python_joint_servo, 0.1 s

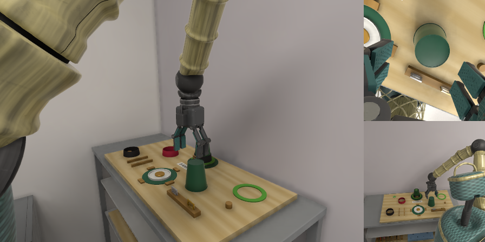R joints 147 27 18 121 -50 -43 60, 628 -228 155, 0 1 -100, -29 -96 -1, 90. Torso joints 620. Base. Camera 15 -531 411, 86 46 -22, 47 -88 -3
arm.servo_j([2.558, 0.464, 0.316, 2.105, -0.870, -0.749, 1.044])
arm.gripper.move(0.090)
torso.move(0.620)
base.move(0.000, 0.000, 0.000)

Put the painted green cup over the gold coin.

arm.servo_j([2.561, 0.469, 0.302, 2.107, -0.879, -0.749, 1.039])
